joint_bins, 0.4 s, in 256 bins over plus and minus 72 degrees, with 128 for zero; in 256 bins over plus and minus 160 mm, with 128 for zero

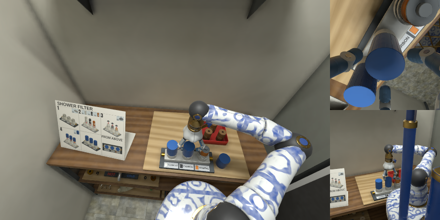R joints 53 86 101 130 -80 95 -104, 393 63 172, 0 1 -100, -100 -4 0, 67, tips 0 -42 146, 36 21 147, -36 21 146. Torso joints 556. Base. Head 5 47. Camera 19 157 820, 68 5 -73, 8 -100 0

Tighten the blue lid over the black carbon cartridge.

127 133 126 129 123 130 59 104 128 132 128 125 125 128 131 127 128 128 128 128 128 128 128
